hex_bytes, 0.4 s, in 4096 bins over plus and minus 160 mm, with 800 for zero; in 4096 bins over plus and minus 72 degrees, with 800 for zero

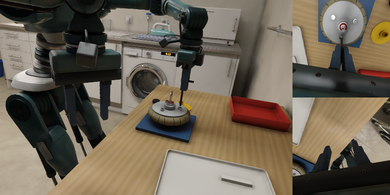R -97 189 349, 0 100 0, -87 -1 -49, 49. L 140 218 639, 0 100 0, 40 1 92, 5. Base. Camera 371, 2 38 92, 100 -6 0

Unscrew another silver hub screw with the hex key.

8008008008008008008EC8157DA8058037FED91FFE800800800
